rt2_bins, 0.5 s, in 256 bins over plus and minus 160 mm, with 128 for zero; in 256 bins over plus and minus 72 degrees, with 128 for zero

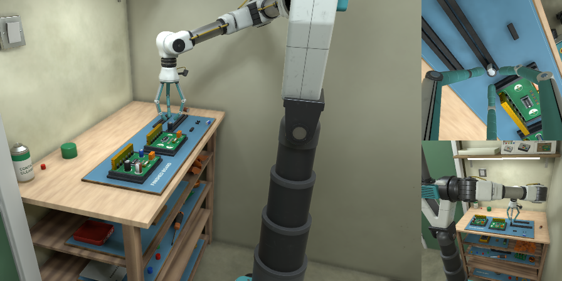R 506 -362 73, -2 5 -100, -47 88 5, 31, tips 0 -22 199, 19 11 199, -19 11 199. Base. Camera 17 828 567, 23 -88 -42, -96 -27 3

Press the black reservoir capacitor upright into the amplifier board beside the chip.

0 128 128 129 126 127 130 210 128 128 128 128 128 128 128 128 128 128 128 128
